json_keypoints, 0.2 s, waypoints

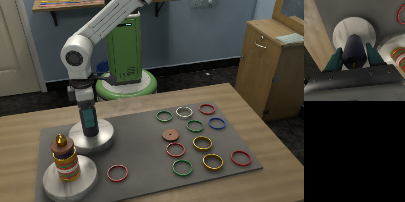R 749 -214 104, 0 0 -100, 100 8 0, 61. Base. Camera 1478 -162 669, -79 17 -58, 21 98 -1
{"arm": {"points": [748.7, -214.4, 223.9, 708.1, -217.6, 103.9, 789.3, -211.0, 103.9]}, "base": [0.0, 0.0, 0.000]}

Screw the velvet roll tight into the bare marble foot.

{"arm": {"points": [748.0, -214.1, 224.6, 709.0, -225.7, 104.6, 787.0, -202.4, 104.6]}, "base": [0.1, 0.0, 0.000]}
